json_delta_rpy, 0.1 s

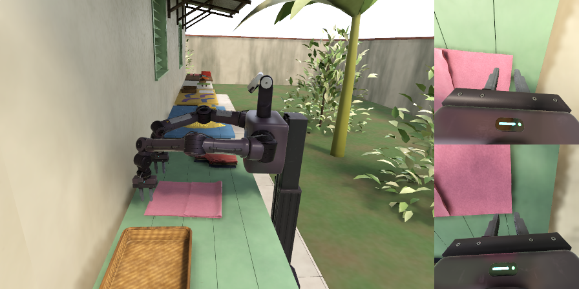R 628 -156 886, -3 0 -100, 100 0 -3, 32. L 627 156 887, -3 1 -100, 100 1 -3, 33. Base. Camera 272 1325 1625, 1 -94 -35, -100 -2 3

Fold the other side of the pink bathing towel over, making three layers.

{"right": {"position": {"x": -0.3, "y": -0.3, "z": -4.3}}, "left": {"position": {"x": 0.7, "y": -0.2, "z": -4.4}}}
